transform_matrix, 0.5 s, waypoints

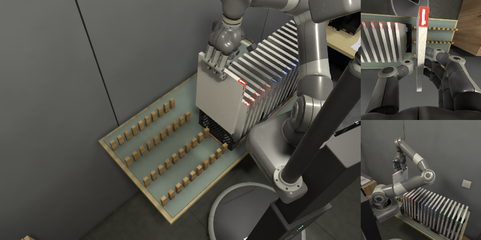R 345 184 531, -3 9 -100, -30 95 10, 10, tips 0 -18 176, 30 15 178, 0 15 177, -30 15 178. Base. Camera -269 612 1261, 53 -23 -82, -42 -91 -2
matrix: -0.953 -0.300 -0.027 0.345 -0.302 0.949 0.092 0.184 -0.002 0.096 -0.995 0.531; gripper: 0.010; thumb: 0.000 -0.018 0.176; index: 0.030 0.015 0.178; middle: 0.000 0.015 0.177; ring: -0.030 0.015 0.178
base: 0.000 0.000 0.000

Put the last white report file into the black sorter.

matrix: -0.954 -0.299 -0.025 0.369 -0.300 0.950 0.082 0.127 -0.001 0.085 -0.996 0.478; gripper: 0.000; thumb: 0.000 0.003 0.166; index: 0.030 0.004 0.173; middle: 0.000 0.006 0.174; ring: -0.030 0.004 0.174
